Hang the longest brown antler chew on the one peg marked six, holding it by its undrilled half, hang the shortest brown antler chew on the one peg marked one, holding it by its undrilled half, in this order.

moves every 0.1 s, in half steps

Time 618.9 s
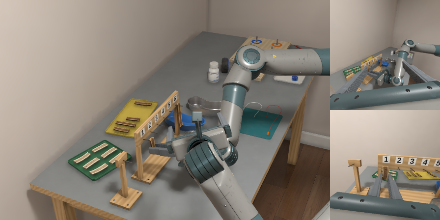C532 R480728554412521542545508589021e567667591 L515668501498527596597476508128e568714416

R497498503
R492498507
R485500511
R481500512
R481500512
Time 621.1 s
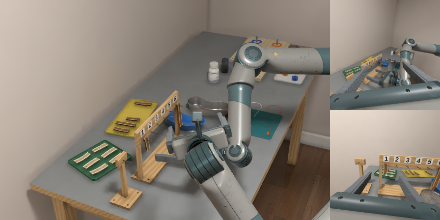C532 R491725548411521542544508589100e568664589 L515668501498527596597476508128e568714416

R547490479
R527492489
hold
hold
hold
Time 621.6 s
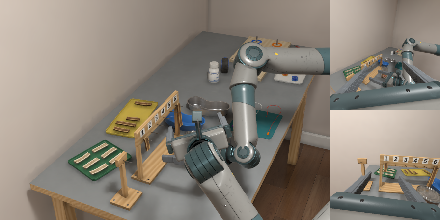C532 R496724546412520542544508589100e568663587 L515668501498527596597476508128e568714416

hold
hold
hold
hold
hold
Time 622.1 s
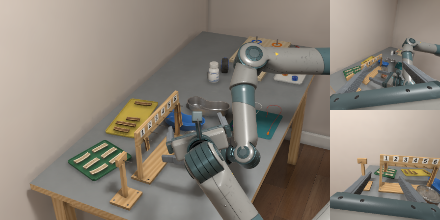C532 R496724546412520542544508589100e568663587 L515668501498527596597476508128e568714416

done
